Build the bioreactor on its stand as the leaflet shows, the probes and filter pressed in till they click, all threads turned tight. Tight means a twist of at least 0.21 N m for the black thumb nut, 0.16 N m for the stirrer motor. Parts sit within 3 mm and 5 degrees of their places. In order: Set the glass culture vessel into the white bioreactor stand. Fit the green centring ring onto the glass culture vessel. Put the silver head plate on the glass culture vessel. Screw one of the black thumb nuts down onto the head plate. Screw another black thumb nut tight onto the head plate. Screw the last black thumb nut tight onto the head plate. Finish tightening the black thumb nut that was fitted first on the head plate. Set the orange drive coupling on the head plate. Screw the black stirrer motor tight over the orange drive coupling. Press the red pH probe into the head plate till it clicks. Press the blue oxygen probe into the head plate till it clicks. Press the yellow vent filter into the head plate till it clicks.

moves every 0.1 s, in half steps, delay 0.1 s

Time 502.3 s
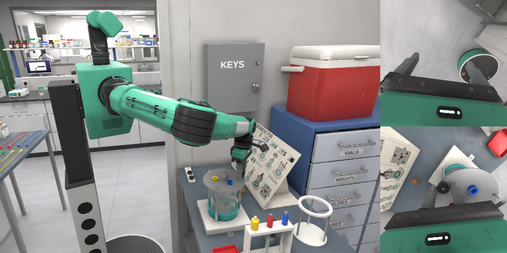C520 R548634466500600500464500407035e499550392 L430654710500600500543500410110e348594664

R500498500502392501500
R496498498500392500500
R498498499500390500500e504494505 Le504504500
R499500497500390500500
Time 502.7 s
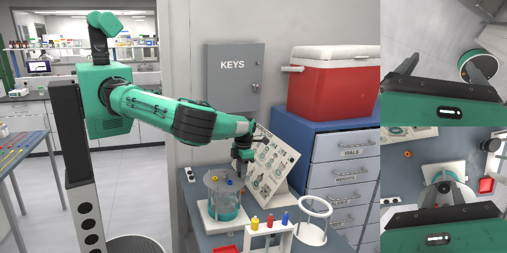C520 R548634466500600500541500409035e499550392 L430654710500600500543501410110e348594665

R498498499499392502500
R496500498499390502500
R498498499502390501500
R499498497502390501500e501498503
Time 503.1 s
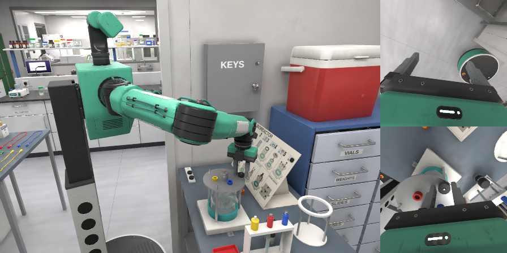C520 R549634466500600500594500466035e499550392 L430654710500600500543500410110e348594664

R499498497500392500500
R498498499500392500500
R498500499499392502500e504496505 Le504504502
R498498499499390502500
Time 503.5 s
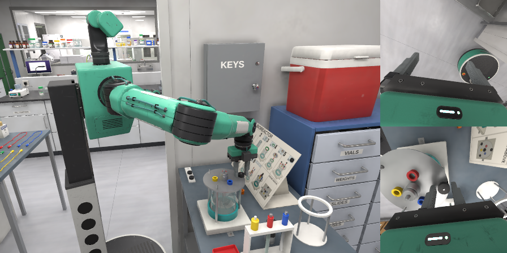C520 R549634466500600500591500542035e499549392 L430654710500600500543500410110e348594664

R498498499500390500500
R496498498502390501500
R497500496501392503500e503498506
R499498497499392502500
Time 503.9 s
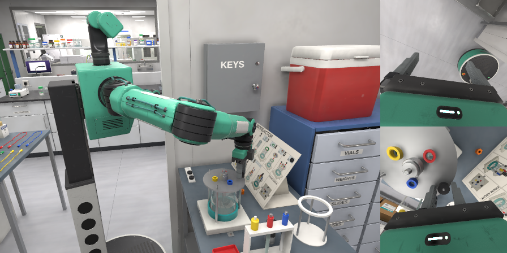C520 R548634465500600500534500594035e499549392 L430654710500600500543500410110e348594665

R500498500500398500500
R497498501500434500500
R498500499500474500500
hold
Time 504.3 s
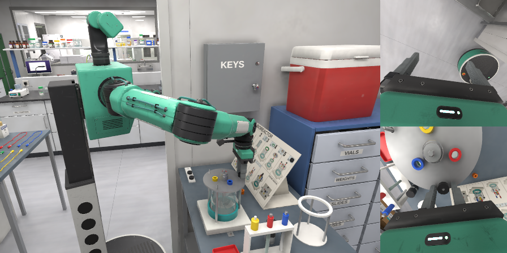C520 R549634466500600500485500599035e499549392 L430654710500600500543500410110e348594665

hold
R496498498500544500481
R496498498500588500500e502494505
R498498499500606500500
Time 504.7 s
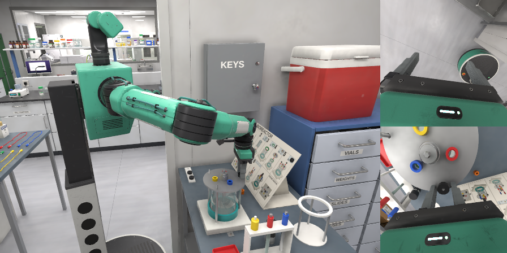C520 R549634466500600500506500600027e499550392 L430654710500600500543500410110e348594665

R498498499501608498500
R498498499499608497500
R498498499498608499500
R498498499500608500500e504496505 Le504504500
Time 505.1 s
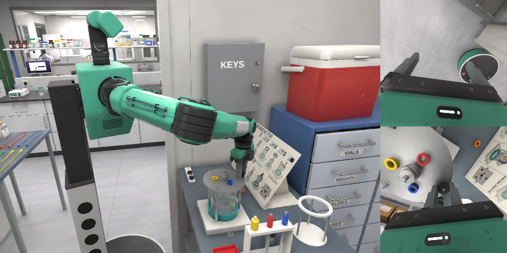C520 R549634466500600500574500567027e499549392 L430654710500600500543500410110e348594665

R498498499501608498500
R498498499501606498500
R496498498501608498500
R496498498501608498500
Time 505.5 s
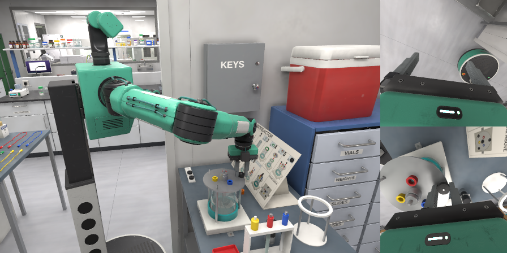C520 R549634466500600500599500486026e499550392 L430654710500600500543500410110e348594664

R496498498499608497500e503496504 Le504504500
R496498498498608499500
R496498498498608499500
R496498498501608498500
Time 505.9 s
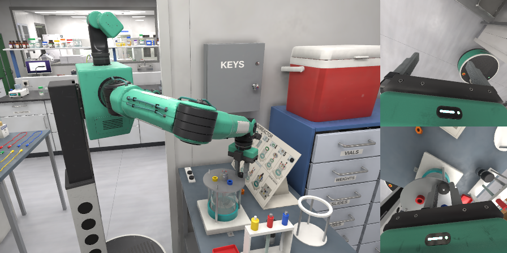C520 R549635466500600500561500421026e499550392 L430654710500600500543501410110e348594664

R496498498501608498500
R496498500498608499500e505498503
R496498500498608499500
R496498500500606500500
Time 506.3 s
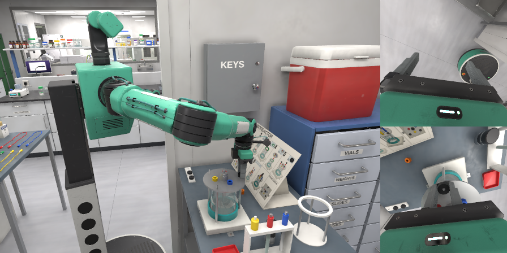C520 R549635466500600500487500401026e499550392 L430654710500600501543501410110e348594664

R496498500500606500500e505500503
R496498500500608500500
R496498500500602500500
R496498500500564500500
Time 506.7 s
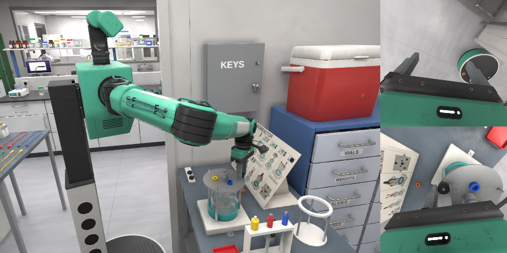C520 R549635465500600500422500437026e498550392 L430654710500600501543501410110e348594664

R496498500500524500500
hold
hold
R497498501500500500510
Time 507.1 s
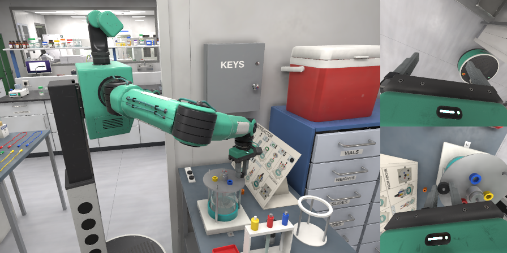C520 R549635465500600500416500446026e498550392 L430654710500600500543501410110e348594664

R497498501500500500509
hold
R498498499
hold
hold
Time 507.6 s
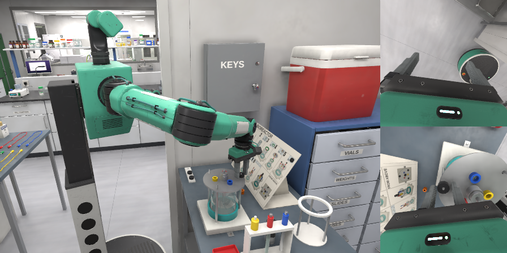C520 R549634466500600500416500446035e499550392 L430654710500600500543500410110e348594664

R496478500500496500500
R492460507500490500500
R481452526500480500500
R468460546500470500500e517484516 Le504502502
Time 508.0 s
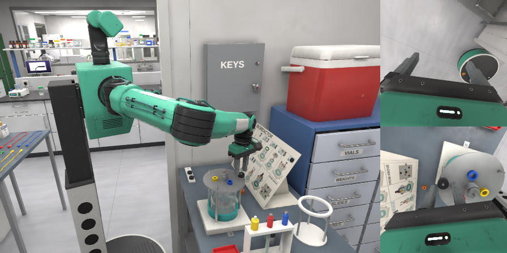C520 R548629467500600500418500442035e498550391 L430654710500600500543501410110e348594664

R458480561500464500500
R454500568500460500505
R451518569500460500500
R454526568500460500500
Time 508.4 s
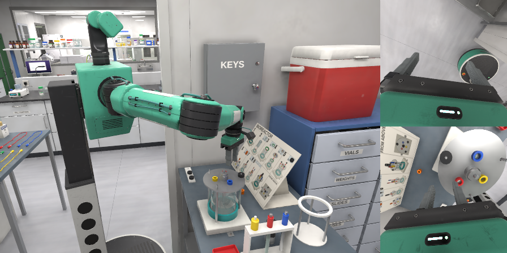C520 R538627482500600500439500420040e505548398 L430654710500600500543500410110e348594665

R454532564500462500500e543502551
R455534562502462501500e543502555
R455536562502462501500
R455540562500460500500
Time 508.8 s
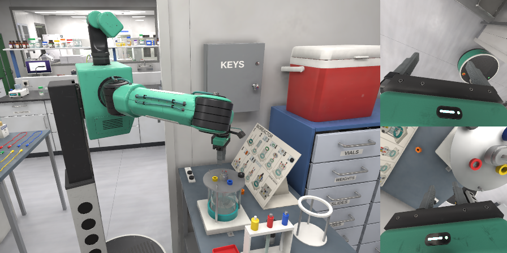C520 R529635495500600500464500407040e513549409 L430654710500600500543500410110e348594665

R456542560500460500500
R458540561502460501500
R458540561502462501500
R456540560501462498500e535518574
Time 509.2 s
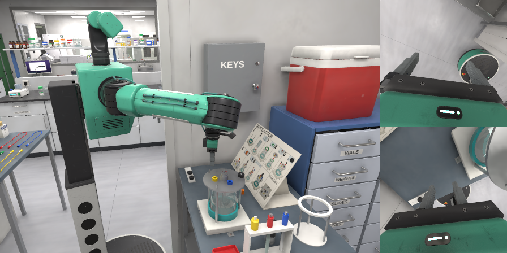C520 R520644509499600500492500400040e521554422 L430654710500600500543500410110e348594665

R456540560501462498500e533518579
R457540559500462500500e528524579
R457540559502460501500e523528580
R456542560502460501500e520530581
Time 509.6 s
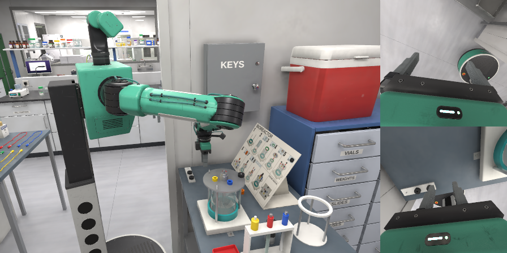C520 R511653522500600500520500402040e528558439 L430654710500600500543500410110e348594665

R458538561500462500500e518524585
R456540560500462500500e513528586
R456538560502460501500e507528583
R455538558503462499500e503528583
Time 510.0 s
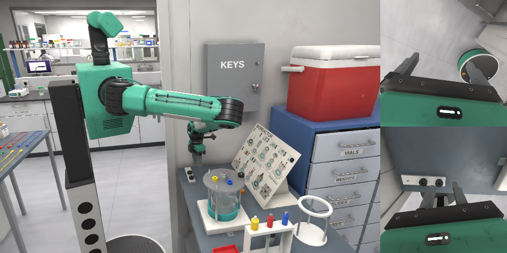C520 R502661535500600500547500412040e531564457 L430654710500600500543500410110e348594665

R460536553501464498500e499530579
R463532548500468500500e496528571
R474526536500476500500e495520556
R483518523502484501500
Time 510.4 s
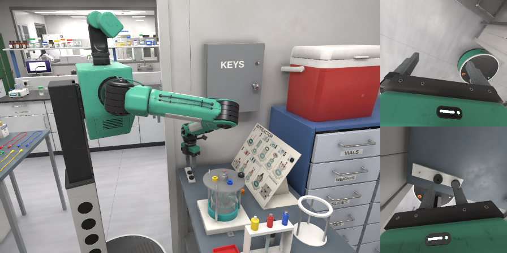C520 R496668545500600499564500424040e530568469 L430654710500600500543500410110e348594665

R491508509502492501500
hold
hold
hold
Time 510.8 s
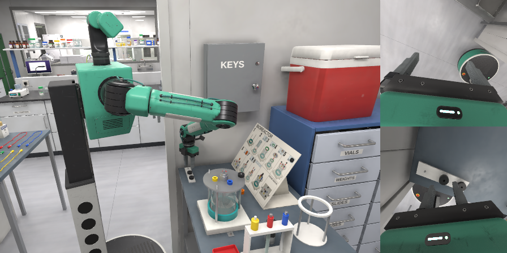C520 R494669547500600500568500427040e530570473 L430654710500600500543500410110e348594665

R501512498
R501528498
R501540498
R500542500501500498500
